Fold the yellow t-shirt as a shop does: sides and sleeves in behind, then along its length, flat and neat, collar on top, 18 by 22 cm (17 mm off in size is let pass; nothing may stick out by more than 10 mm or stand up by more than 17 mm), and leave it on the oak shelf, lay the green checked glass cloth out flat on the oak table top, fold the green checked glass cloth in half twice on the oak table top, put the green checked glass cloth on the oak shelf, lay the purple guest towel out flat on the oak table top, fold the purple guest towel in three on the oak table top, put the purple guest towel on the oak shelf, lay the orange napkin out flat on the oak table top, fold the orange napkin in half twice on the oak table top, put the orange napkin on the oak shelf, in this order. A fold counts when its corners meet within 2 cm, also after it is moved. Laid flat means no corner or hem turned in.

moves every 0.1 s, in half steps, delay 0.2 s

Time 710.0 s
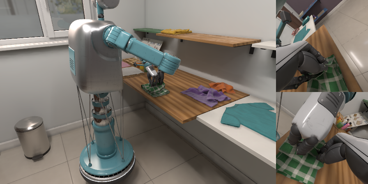C524 R538619554500600500466500594000t516543624i522552626m504546624e535558464 L520619543500600500436500577000t514462625i521452625m503452626e471559625

hold
hold
R498496503502500501500 L498498503502500501500
R496492507503500502500 L496494507503500502500
R492486514508500502500e503494502 L492486514506500506500
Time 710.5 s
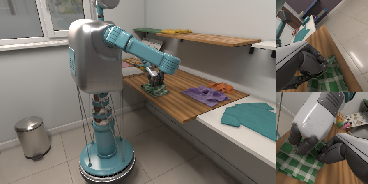C524 R538619554500600500466500594000t516543624i522552626m504546624e535558463 L521619543500600500436500577000t514462625i521452625m503452626e471560625

R487480523511500504500 L488478521511500509500e511468509
R484472528516500504500 L485472526515500511500e513460510
R482468531519500506500 L483468530515500513500
R481468533519500506500 L482466531515500513500
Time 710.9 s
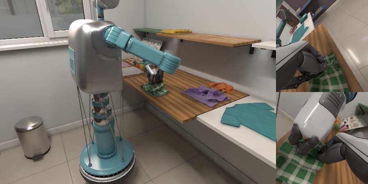C524 R536616558497600507466493594000t516543624i522552626m504545624e535557464 L518615547495600506436492577000t514462625i521452625m503452626e472556626

R480468535519500506500 L481468533515500513500
R478470534519500506500 L482472536515500513500
R478476534520500509500 L480474535515500513500
R478480538520500509500 L479478537517500514500
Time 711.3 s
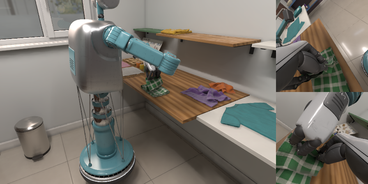C524 R531609565493598521467478592000t516543624i522552626m504545624e535558464 L514609554486598517437478575000t514462625i521453625m503452626e474548628

R477484540521500507500 L478482538517500514500
R477484540521500507500 L477486540517500514500
R477486540521500507500 L476486542517500514500
R478488538519500506500 L480488539517500514500
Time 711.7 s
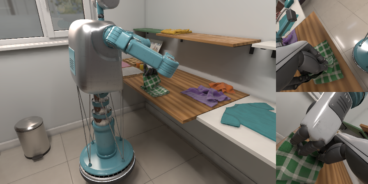C524 R526604574487593535469463587000t516543624i522552626m504545624e533562466 L509604563477593529440463571000t513462625i521453625m503452626e474542630

R482494531519500506500 L484494532515500513500
R492504514518500505500 L492504514512500511500e510486487
R502514497514500503500 L500514496511500509500
R511524481510500503500 L511524481509500508500i497523487
